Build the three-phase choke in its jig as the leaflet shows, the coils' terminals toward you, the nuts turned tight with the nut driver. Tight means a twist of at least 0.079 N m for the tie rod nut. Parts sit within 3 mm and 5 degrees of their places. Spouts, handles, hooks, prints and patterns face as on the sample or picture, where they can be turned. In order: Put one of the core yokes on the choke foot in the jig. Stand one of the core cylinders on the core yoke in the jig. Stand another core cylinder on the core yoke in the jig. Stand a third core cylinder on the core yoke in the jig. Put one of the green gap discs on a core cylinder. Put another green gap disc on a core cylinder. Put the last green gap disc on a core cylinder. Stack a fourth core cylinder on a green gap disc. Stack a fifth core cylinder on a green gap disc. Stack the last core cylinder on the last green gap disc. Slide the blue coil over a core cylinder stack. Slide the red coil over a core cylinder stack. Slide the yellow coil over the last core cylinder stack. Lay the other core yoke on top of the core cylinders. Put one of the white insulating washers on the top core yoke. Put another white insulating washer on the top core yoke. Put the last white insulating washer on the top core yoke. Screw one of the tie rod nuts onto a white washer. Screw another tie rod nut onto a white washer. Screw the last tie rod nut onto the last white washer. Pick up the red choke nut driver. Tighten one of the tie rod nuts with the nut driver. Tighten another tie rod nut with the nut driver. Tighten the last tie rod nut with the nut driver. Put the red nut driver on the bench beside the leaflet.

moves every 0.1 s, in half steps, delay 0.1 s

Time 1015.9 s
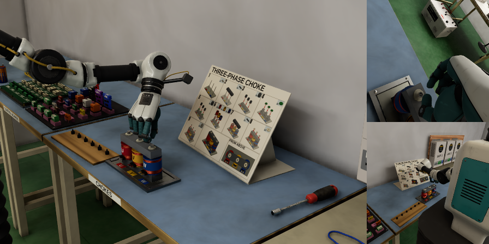C520 R474631571500600500469500405004t517533606i518561608m507544571r491541564l479539558e403576579

Rr500500502
Rt501497505i499504506m500500505r500500501
Rt501485514i498518515m499505523
Rt501470518i503534517m499528544
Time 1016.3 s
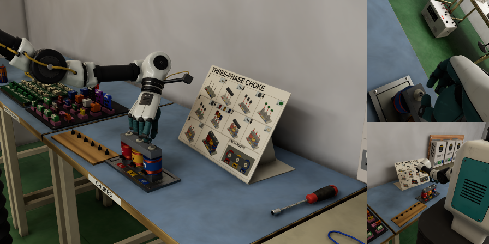C520 R474631571500600500469500405007t518531609i517564613m506543577r490541566l478539559e403576579

Rt500464511i505536508m500552543
Rt499472503i505523500m501551525
Rt497485499i504510498m501536507
Rt497492498i502504499m501517500
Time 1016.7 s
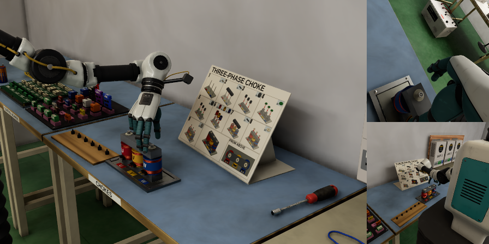C520 R474631571500600500469500405092t517493624i522604625m506595625r490541566l478539559e403576579

Rt498497499
hold
hold
R501496493507490506500t500508501i500495501m500495500
R506498484514478511500t500517501i500488501m500487500
